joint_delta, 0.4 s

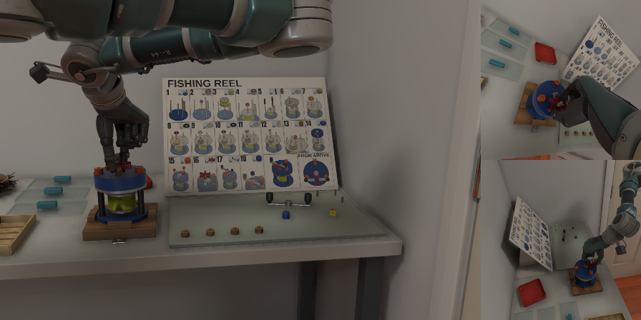R joints 84 66 -99 129 -139 78 -90, 475 -215 137, 0 0 -100, 95 -31 0, 11, tips 18 29 124, 15 66 125, 7 45 64, -10 42 57, -22 41 52. Torso joints 773. Base. Camera -368 -321 361, 96 -14 -26, -14 -99 1

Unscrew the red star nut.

R504542497496523380346489t498511497i502489498m500500499r500500499l500500500
